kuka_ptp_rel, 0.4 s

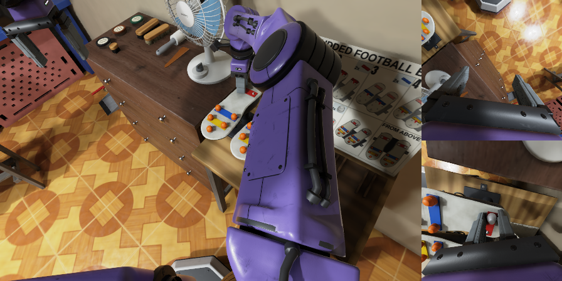R joints 102 24 37 44 -22 -80 142, 661 -334 166, 0 0 -100, 92 -39 0, 28. L joints 140 -3 23 61 17 -97 51, 589 100 416, 0 0 -100, 0 100 0, 94. Torso joints 811. Base. Camera 111 -238 681, 56 5 -83, -10 -99 -13

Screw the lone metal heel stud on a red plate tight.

R: PTP_REL {A1 -1.05, A2 0.97, A3 3.61, A4 -0.41, A5 -2.85, A6 -1.43, A7 -24.20}
L: PTP_REL {A1 -0.13, A2 -0.04, A3 -0.01, A4 -0.17, A5 0.03, A6 -0.08, A7 0.02}
